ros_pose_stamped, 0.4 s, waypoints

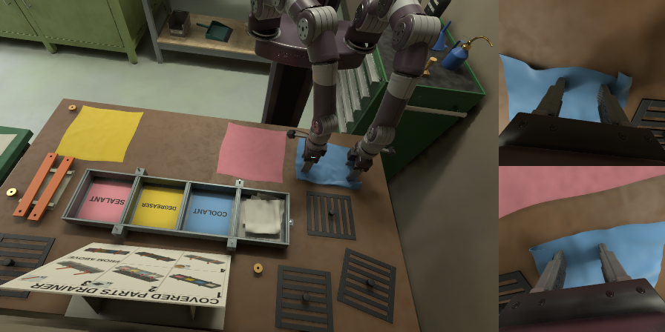R 481 29 13, 0 0 -100, -100 9 0, 55. L 492 204 13, 0 0 -100, 100 -8 0, 55. Base. Camera 1027 -207 812, -53 2 -85, -9 99 8
right_pose: {position: {x: 0.4813, y: 0.0293, z: 0.0135}, orientation: {x: -0.676, y: 0.737, z: 0.000, w: 0.001}}
right_gripper: {position: 0.0547}
left_pose: {position: {x: 0.4925, y: 0.2045, z: 0.0135}, orientation: {x: 0.736, y: 0.677, z: -0.001, w: 0.001}}
left_gripper: {position: 0.0549}
base: {forward: 0.0000, left: 0.0000, turn_left: 0.000}

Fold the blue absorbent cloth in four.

right_pose: {position: {x: 0.4810, y: 0.0294, z: 0.0116}, orientation: {x: -0.676, y: 0.737, z: 0.001, w: 0.000}}
right_gripper: {position: 0.0467}
left_pose: {position: {x: 0.4924, y: 0.2041, z: 0.0104}, orientation: {x: 0.736, y: 0.677, z: -0.001, w: 0.001}}
left_gripper: {position: 0.0469}
base: {forward: -0.0002, left: 0.0000, turn_left: 0.000}
